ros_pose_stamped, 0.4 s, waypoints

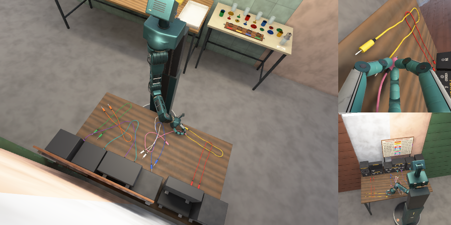R 234 335 41, 16 81 -56, 91 10 41, 8, tips 0 -14 152, 8 5 150, -12 7 152. Base. Camera 831 304 1374, -47 -10 -88, -39 91 11
pose: {position: {x: 0.2341, y: 0.3351, z: 0.0409}, orientation: {x: -0.516, y: -0.716, z: -0.428, w: 0.195}}
gripper: {position: 0.0079}
thumb: {thumb_x: 0.0000, thumb_y: -0.0138, thumb_z: 0.1519}
index: {index_x: 0.0080, index_y: 0.0046, index_z: 0.1502}
middle: {middle_x: -0.0118, middle_y: 0.0068, middle_z: 0.1520}
base: {forward: 0.0000, left: 0.0000, turn_left: 0.000}

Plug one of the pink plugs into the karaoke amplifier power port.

pose: {position: {x: 0.2320, y: 0.3361, z: 0.0270}, orientation: {x: -0.517, y: -0.716, z: -0.427, w: 0.193}}
gripper: {position: 0.0058}
thumb: {thumb_x: 0.0000, thumb_y: -0.0127, thumb_z: 0.1518}
index: {index_x: 0.0080, index_y: 0.0047, index_z: 0.1500}
middle: {middle_x: -0.0110, middle_y: 0.0059, middle_z: 0.1523}
